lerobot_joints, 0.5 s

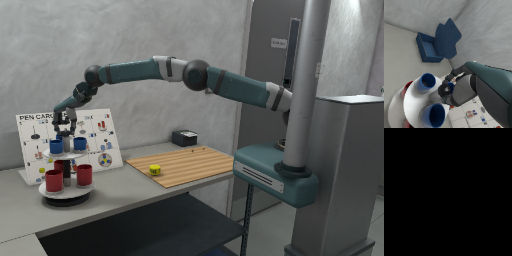R joints -43 68 33 42 0, 635 554 258, 0 0 -100, 73 68 0, 12, tips 5 28 125, 24 66 125, 7 44 70. Torso joints 772. Camera -502 788 564, 80 -55 -24, -55 -83 7
{"j1.pos": -42.9, "j2.pos": 68.0, "j3.pos": 32.9, "j4.pos": 42.0, "j5.pos": -0.1, "grip.pos": 12, "thumb_x.pos": 4.7, "thumb_y.pos": 28.3, "thumb_z.pos": 124.6, "index_x.pos": 24.2, "index_y.pos": 66.1, "index_z.pos": 125.4, "middle_x.pos": 6.6, "middle_y.pos": 44.5, "middle_z.pos": 69.8, "t1.pos": 771.6}

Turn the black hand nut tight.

{"j1.pos": -42.9, "j2.pos": 68.0, "j3.pos": 33.0, "j4.pos": 42.0, "j5.pos": -0.1, "grip.pos": 1, "thumb_x.pos": 15.0, "thumb_y.pos": 25.4, "thumb_z.pos": 123.8, "index_x.pos": 15.5, "index_y.pos": 68.9, "index_z.pos": 125.3, "middle_x.pos": 6.6, "middle_y.pos": 44.5, "middle_z.pos": 69.1, "t1.pos": 771.6}
